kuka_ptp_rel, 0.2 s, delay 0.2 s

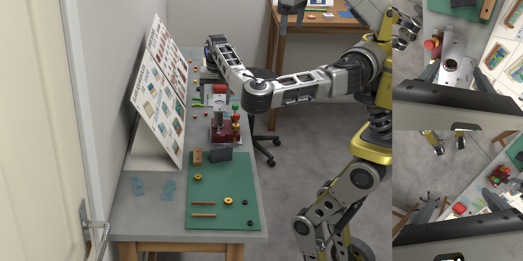R joints 132 7 -91 84 -49 98 -101, 339 36 363, 0 0 -100, 0 100 0, 110. L joints 81 62 -71 97 87 -102 -20, 451 335 150, -1 0 -100, 81 59 0, 78. Torso joints 416. Camera -366 1484 889, 53 -67 -52, -78 -62 1

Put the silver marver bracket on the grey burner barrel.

L: PTP_REL {A1 -0.11, A2 -0.10, A3 -0.08, A4 -0.07, A5 -0.09, A6 0.15, A7 0.02}
L: GRIP(68.0)
